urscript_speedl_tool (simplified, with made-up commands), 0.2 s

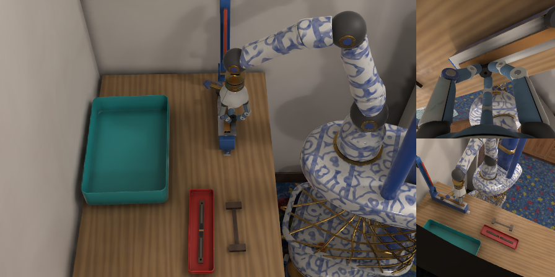R 56 1360 1101, -1 100 0, 80 1 60, 18, tips 0 -17 146, 16 4 146, -12 13 146. Camera 1448, -1 80 60, 100 2 0

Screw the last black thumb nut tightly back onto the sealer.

speedl(in_tool([-0.001, 0.000, 0.000, 0.00, 0.00, 1.39]), a=5)
rq_move(251)
set_thumb([0.000, 0.010, -0.005])
set_index([-0.019, -0.001, -0.010])
set_middle([0.010, -0.017, -0.011])
